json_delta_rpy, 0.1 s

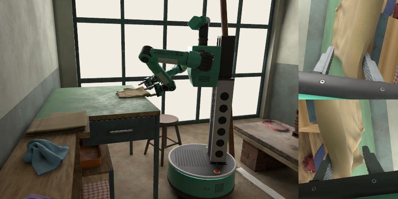R 553 -214 834, 70 64 -31, 30 13 95, 54. L 480 -21 834, 95 -1 -30, -30 -12 -95, 54. Base. Camera 331 1747 1225, 7 -97 -25, -100 -8 1

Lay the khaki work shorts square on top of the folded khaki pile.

{"right": {"position": {"x": 0.6, "y": -0.6, "z": 0.8}, "rotation": {"roll": -0.2, "pitch": 0.5, "yaw": 0.0}}, "left": {"position": {"x": 0.6, "y": -0.3, "z": 0.4}, "rotation": {"roll": -0.3, "pitch": 0.7, "yaw": 0.0}}}
